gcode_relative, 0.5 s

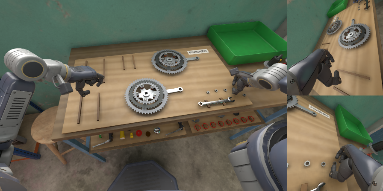R 428 -510 13, 0 0 -100, 87 -49 0, 13, tips 18 27 107, 17 67 108, 6 43 74, -10 40 66, -21 39 60. L 452 143 101, 0 0 -100, -64 77 0, 19, tips 17 -23 106, 17 -71 108, 6 -44 74, -10 -40 66, -21 -39 60. Base. Camera 103 -12 537, 55 -8 -83, -15 -99 0

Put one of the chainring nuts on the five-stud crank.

T1 G91 G1 X-0.2 Y-0.5 Z-4.8 A0.0 B0.0 C0.0 S12.9
T2 G91 G1 X0.0 Y0.0 Z0.0 A0.0 B0.0 C0.0 S19.3
